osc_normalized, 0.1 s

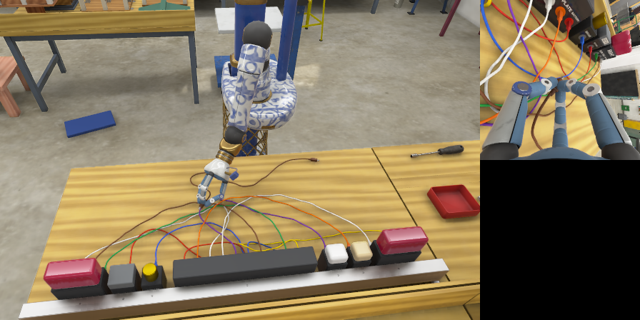R 626 -264 90, 68 -51 -53, -32 -86 41, 4, tips 0 -13 146, 3 2 142, -11 7 146. Base. Camera 1290 -248 962, -69 11 -72, 13 99 2

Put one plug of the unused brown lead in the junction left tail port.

[0.072, 0.120, 0.005, -0.004, -0.003, 0.083, 1.00, 0.000, 0.000, 0.000, 0.000, 0.000, 0.000, 0.000, 0.000, 0.000, 0.000, 0.000, 0.000]
